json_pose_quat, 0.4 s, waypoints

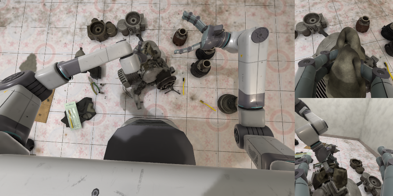R 654 -119 618, 19 98 -7, 96 -17 23, 126, tips 0 -75 146, 12 74 147, -12 74 147. L 671 55 417, 64 -21 -74, -30 -95 0, 10, tips 0 12 143, 12 -15 146, -12 -15 144. Camera 332 3 1056, 9 3 -100, 4 -100 -3
{"right": {"position": [0.654, -0.119, 0.618], "rotation": [0.370, -0.504, -0.530, -0.573], "gripper": 0.126, "thumb": [0.000, -0.075, 0.146], "index": [0.012, 0.074, 0.147], "middle": [-0.012, 0.074, 0.147]}, "left": {"position": [0.671, 0.055, 0.417], "rotation": [0.057, 0.922, -0.143, 0.355], "gripper": 0.010, "thumb": [0.000, 0.012, 0.143], "index": [0.012, -0.015, 0.146], "middle": [-0.012, -0.015, 0.144]}}

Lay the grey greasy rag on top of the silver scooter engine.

{"right": {"position": [0.654, -0.119, 0.619], "rotation": [0.370, -0.505, -0.529, -0.572]}, "left": {"position": [0.673, 0.051, 0.365], "rotation": [0.059, 0.924, -0.138, 0.352], "gripper": 0.000, "thumb": [0.000, -0.011, 0.130], "index": [0.012, 0.006, 0.136], "middle": [-0.012, 0.000, 0.138]}}
